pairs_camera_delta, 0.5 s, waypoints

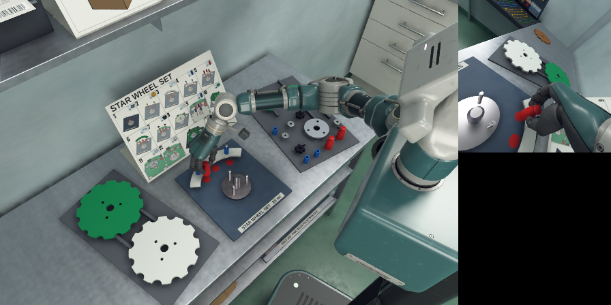R -76 45 1146, 0 60 80, -74 54 -41, 20, tips 15 29 124, 24 64 125, 6 64 125, -10 43 56, -22 42 51. Base. Camera 1812, 1 -59 -80

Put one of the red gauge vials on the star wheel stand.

position x=+0 y=+8 z=+9 rotation rx=+0.3 ry=-0.5 rz=+0.1 grip=-15 thumb thumb_x=+2 thumb_y=+14 thumb_z=-4 index index_x=-1 index_y=-8 index_z=-2 middle middle_x=+0 middle_y=-5 middle_z=-2 ring ring_x=+0 ring_y=+0 ring_z=+0 little little_x=+1 little_y=-1 little_z=+1 | base forward=+0 left=+0 turn_left=+0.0
